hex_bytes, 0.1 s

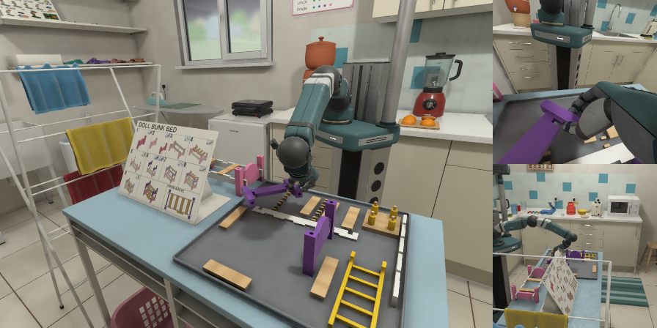R 141 376 720, -29 84 47, 91 9 41, 15, tips 16 31 124, 21 62 125, 4 61 125. Base. Camera 462, -2 37 93, 100 4 0

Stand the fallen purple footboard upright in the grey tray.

8027EF7EA84A7E3854FE9800800800800800800800800800800800800
